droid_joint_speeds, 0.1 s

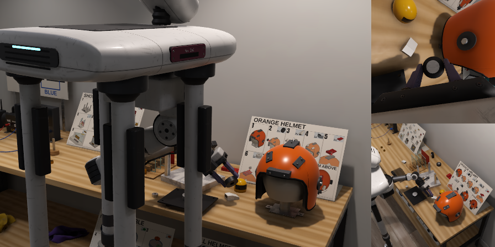R joints -100 56 101 131 97 66 -49, 613 5 103, 32 -64 -70, 23 -67 71, 51. Torso joints 676. Base. Camera -810 -756 752, 80 54 -26, 57 -82 2

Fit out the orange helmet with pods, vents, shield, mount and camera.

[0.29, 0.00, -0.35, -0.15, -0.34, 0.13, -1.26, 0.63, 0.000, 0.000, 0.000, 0.00]
